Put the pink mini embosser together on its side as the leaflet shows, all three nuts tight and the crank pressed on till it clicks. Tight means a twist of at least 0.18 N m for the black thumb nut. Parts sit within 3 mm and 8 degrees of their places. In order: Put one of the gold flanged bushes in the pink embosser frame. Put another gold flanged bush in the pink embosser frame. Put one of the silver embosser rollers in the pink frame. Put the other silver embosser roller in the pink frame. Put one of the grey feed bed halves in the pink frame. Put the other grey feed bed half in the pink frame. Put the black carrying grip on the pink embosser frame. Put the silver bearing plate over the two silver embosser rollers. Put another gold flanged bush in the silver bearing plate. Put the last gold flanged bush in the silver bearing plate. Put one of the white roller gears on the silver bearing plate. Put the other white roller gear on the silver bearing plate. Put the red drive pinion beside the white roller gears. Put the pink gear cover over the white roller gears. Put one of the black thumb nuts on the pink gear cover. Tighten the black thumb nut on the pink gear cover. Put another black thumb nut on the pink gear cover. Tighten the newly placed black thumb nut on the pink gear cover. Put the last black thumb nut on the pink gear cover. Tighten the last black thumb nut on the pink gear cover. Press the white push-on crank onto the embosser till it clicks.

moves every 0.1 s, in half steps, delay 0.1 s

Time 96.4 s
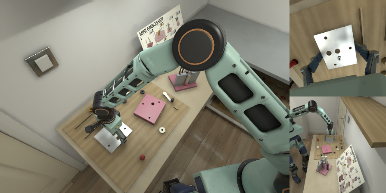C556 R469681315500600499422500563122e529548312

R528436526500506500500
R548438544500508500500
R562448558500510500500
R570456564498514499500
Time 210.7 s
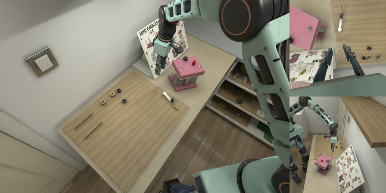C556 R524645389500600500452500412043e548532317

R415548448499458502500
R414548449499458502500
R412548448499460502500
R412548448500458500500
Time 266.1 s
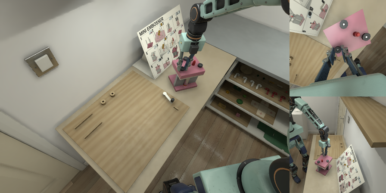C556 R556642392500600501600500500026e576524321

R502502497500610500500
R501502498500610500500
R501500498500610500500
R501500498500610500500
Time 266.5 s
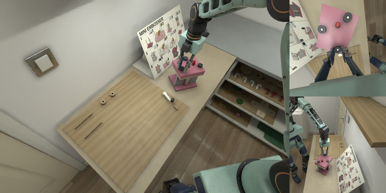C556 R556642392500600501567501426026e569524319

R501500498502610501500
R501500498502610501500
R501500498500610500500
R501500498500610500500
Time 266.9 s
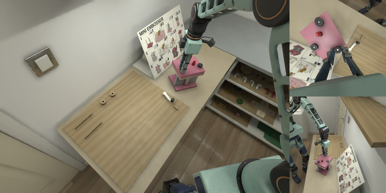C556 R556642392499600501490501400026e562525318

R501500498500604500510
R503500499500564500507
R503500499501522498500
hold
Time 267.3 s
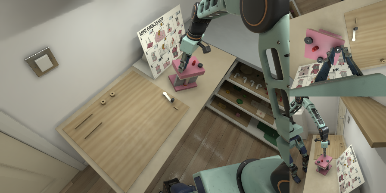C556 R556642392499600501436500423026e556527317

hold
hold
hold
R497500501500500500500
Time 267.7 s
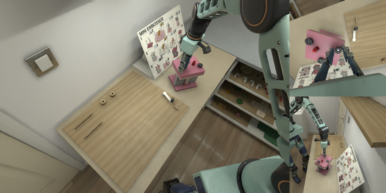C556 R556642392500600501436501424033e556527316

R497500501
hold
hold
R498500499500484500500
R497502501500464500500
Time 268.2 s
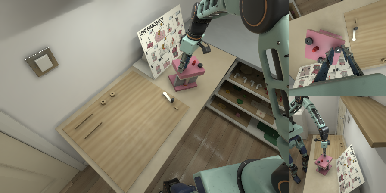C556 R556642392500600501435501424033e556527316

R497502501500434500500
R499500502500406500500
R500498500500396500500
R500500500500394500500
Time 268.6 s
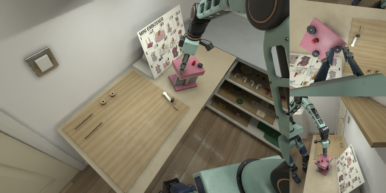C556 R555642392500600501478501403033e560526317

R500500500500392500500
R500500500500392500500
R500500500500392500500
R500500500500394500500
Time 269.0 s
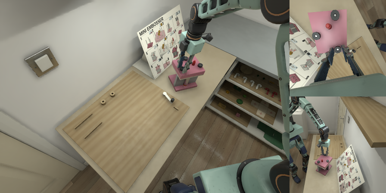C556 R556642392500600501556501417033e567524319

R500500500500394500500
R500500500500394500500
R500500500500392500500
R500500500500392500500
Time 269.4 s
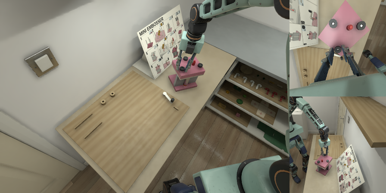C556 R556642392500600501599501483033e574524320

R500500500500394500500
R500500500500394500500e537504510
R500500500501394498500
R500500500501394498500
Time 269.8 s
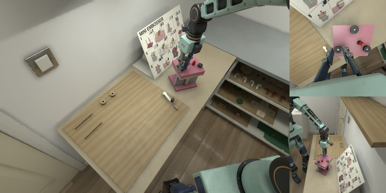C556 R556642392499600501580500560033e581525322

R498500499500392500500
R500500500500392500500
R500500500500394500500
R498500499500394500500
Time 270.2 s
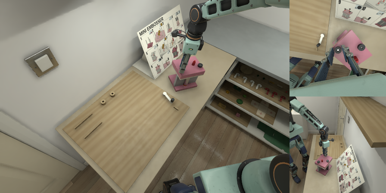C556 R556642392500600501511499599033e588526324

R499500502500392500500
R500500500500392500500
R500500500500392500500
R500500500500400500500
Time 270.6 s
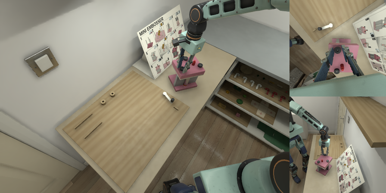C556 R556642392500600501436499576033e595529326

R500500500500438500500
hold
hold
R500500500500500500467
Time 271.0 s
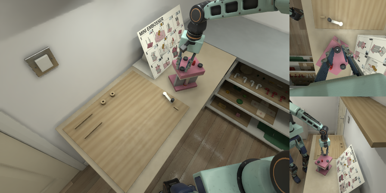C556 R556642392500600501408499538033e598531327

hold
R500500500
hold
hold
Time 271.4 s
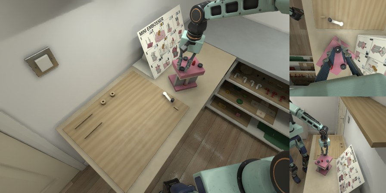C556 R556642392500600500407500538025e598531327

hold
hold
hold
R497500501502548501500
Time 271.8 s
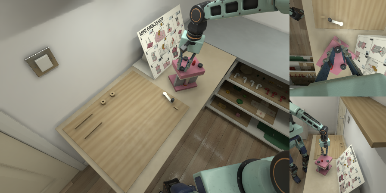C556 R556642392500600500407500538024e598531327

R497500501502594501500
R497500501500608500500
R497500501500610500500
R497500501500610500500e474490492
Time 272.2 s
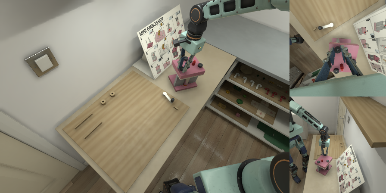C556 R556642392500600501450499587024e594528326

R497500501500610500500
R498500499499610502500
R498500499500610500500
R498500499500612500500
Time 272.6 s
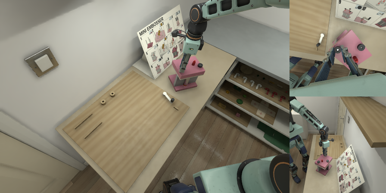C556 R556642392500600501530499595024e587526324

R498500499499612502500
R498500499499608502500
R498500499500610500500
R498500499500610500500
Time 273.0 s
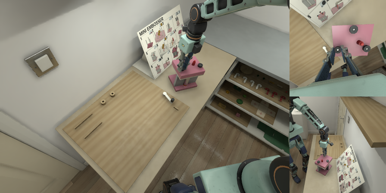C556 R556642392500600501591500541024e580524322

R498500499499610502500
R499500497499610502500
R498500499500610500500
R498500499500610500500
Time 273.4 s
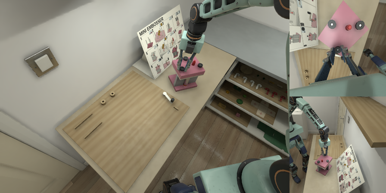C556 R556642392500600501592500460024e573524321

R498500499502612501500
R498500499500610500500
R498500499500610500500
R498500499502610501500
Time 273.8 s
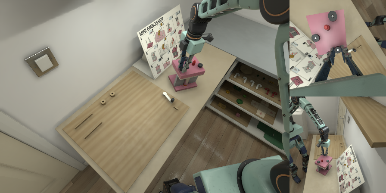C556 R556642392500600501532501405024e566525319

R498500499502610501500
R498500499500610500500
R498500499500602500510
R498500499500564500509
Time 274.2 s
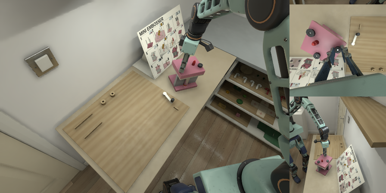C556 R556642392499600501451500413024e559526317

R500500500
hold
hold
R501500498500500500500
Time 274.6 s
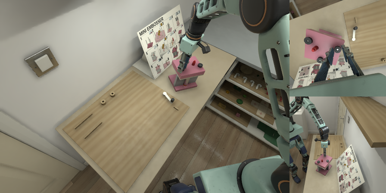C556 R556642392499600501436500423033e556527317

hold
R500500500
hold
R500500500500492500500
R500500500500454500500
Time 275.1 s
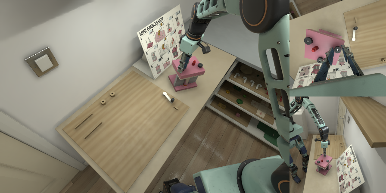C556 R556642392499600501436500423033e556527316

R500500500500412500500
R502500501501392498500
R500500500500390500500
R498500499500390500500
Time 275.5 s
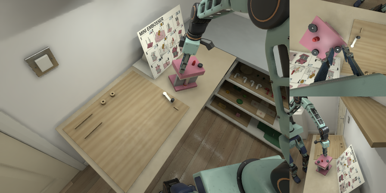C556 R556642392500600501485501401033e561525317

R500500500500390500500
R500500500500390500500
R499500502500390500500
R500500500500392500500
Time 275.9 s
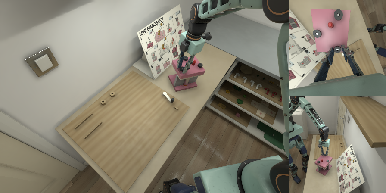C556 R556642392500600501564501423033e568524319

R500500500500390500500
R500500500500390500500
R500500500500390500500
R500500500500390500500
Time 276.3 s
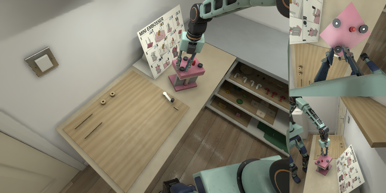C556 R556642392499600501600501495033e575524321

R500500500500390500500
R500500500501390498500e539506509
R500500500501390498500
R500500500500388500500
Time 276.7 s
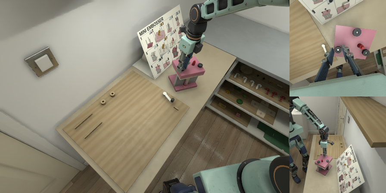C556 R556642392500600501571499571033e582525323

R500500500500390500500
R500500500500390500500
R500500500500390500500
R500500500500392500500
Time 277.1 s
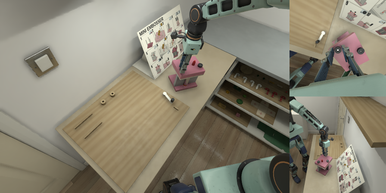C556 R556642392500600501494499600033e590527325

R500500500500390500500
R500500500500390500500
R500500500501398498500
R500500500500436500500
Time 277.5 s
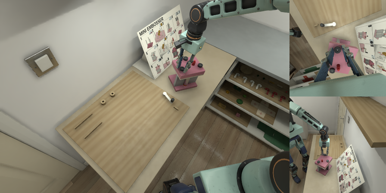C556 R556642392500600501422499563033e597530327

hold
R500500500500498500500
R500502500500500500467
hold
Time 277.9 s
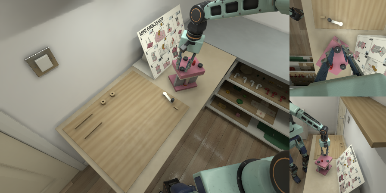C556 R556642392500600501408500538033e599531327

R500500500
hold
hold
hold
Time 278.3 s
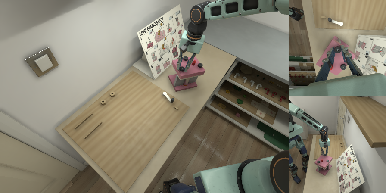C556 R556642392500600500407500538025e599531327

hold
hold
R497498501502546501500
R497500501502594501500
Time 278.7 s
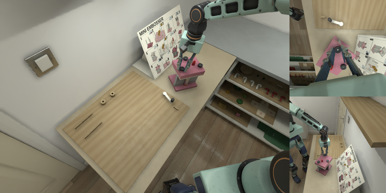C556 R556642392500600500407500538025e599531327

R497500501500610500500
R497500501499610502500
R497500501500610500500
R497500501500610500500
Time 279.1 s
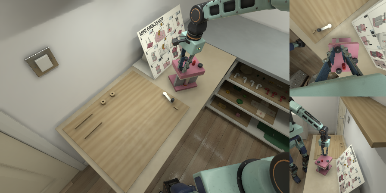C556 R556642392499600501460499592024e593528325

R498500499500610500500
R498500499500610500500
R498500499500610500500
R498500499499610502500
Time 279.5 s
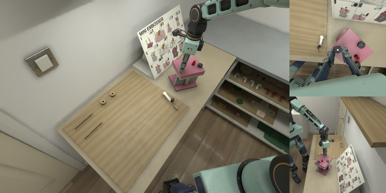C556 R556642392500600501541499591024e585525323

R498500499499612502500
R499500497500610500500
R499500497499610502500
R499500497499610502500
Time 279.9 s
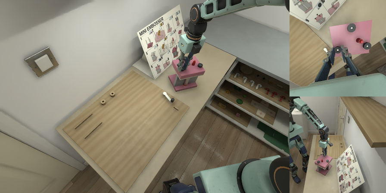C556 R556642392500600502595500531024e578524321

R499500497499610502500
R498500499499610502500
R497500498499610502500e474502495
R497500498499610502500
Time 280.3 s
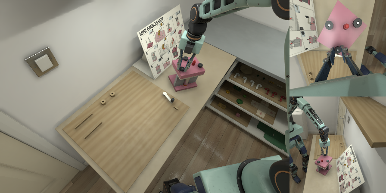C556 R556642392500600501587501450024e570524320

R497500498499612502500
R498498499499610502500
R498498499500610500500
R498498499500608500500
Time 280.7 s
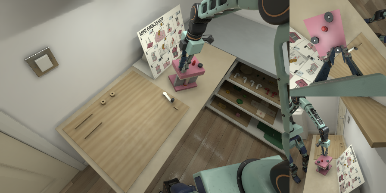C556 R556642392500600501521501402024e564525318

R498498499500610500500
R498498499502602501510
R497498501502564501509
hold
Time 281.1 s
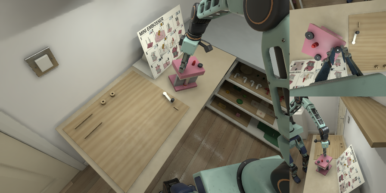C556 R556642392499600501444500417025e557527317

hold
R503502499498500499500
hold
hold
